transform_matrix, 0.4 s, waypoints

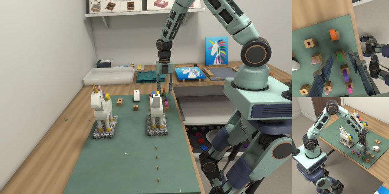R 381 -279 68, 0 0 -100, -100 -1 0, 47. Base. Camera 453 825 547, 3 -91 -42, -100 -2 -4
matrix: 0.008 -1.000 -0.002 0.381 -1.000 -0.008 -0.005 -0.279 0.005 0.002 -1.000 0.068; gripper: 0.047
base: 0.000 0.000 0.000

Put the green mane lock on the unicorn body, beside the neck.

matrix: 0.009 -1.000 -0.002 0.381 -1.000 -0.009 -0.005 -0.279 0.005 0.002 -1.000 0.068; gripper: 0.007
base: 0.000 0.001 0.000
